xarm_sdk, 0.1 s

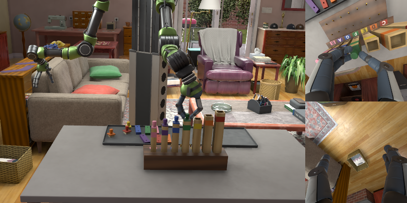R 275 -598 115, 0 0 -100, 100 0 0, 126, tips 0 -75 146, 12 74 147, -12 74 147. L 577 640 241, -2 -7 -100, -13 99 -7, 15, tips 0 15 144, 12 -17 146, -12 -17 146. Base. Camera 1790 1198 722, -81 -49 -31, -53 85 3
right.set_servo_cartesian([275.1, -598.3, 114.8, -179.9, 0.0, 90.0])
right.set_gripper_position(850)
right.move_thumb(0.0, -74.8, 145.6)
right.move_index(11.5, 73.6, 146.7)
right.move_middle(-11.5, 73.6, 146.7)
left.set_servo_cartesian([577.0, 640.3, 241.0, -176.2, -1.9, -172.4])
left.set_gripper_position(99)
left.move_thumb(0.0, 15.0, 143.6)
left.move_index(11.5, -16.9, 146.1)
left.move_middle(-11.5, -16.6, 145.5)
base.move(0.0, 0.0, 0.0)

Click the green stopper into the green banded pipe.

right.set_servo_cartesian([274.7, -598.3, 114.7, -179.9, 0.0, 90.0])
left.set_servo_cartesian([559.0, 613.8, 269.4, -176.4, -1.9, -172.4])
left.set_gripper_position(175)
left.move_thumb(0.0, 21.2, 144.4)
left.move_index(11.5, -21.2, 146.2)
left.move_middle(-11.5, -21.3, 145.6)
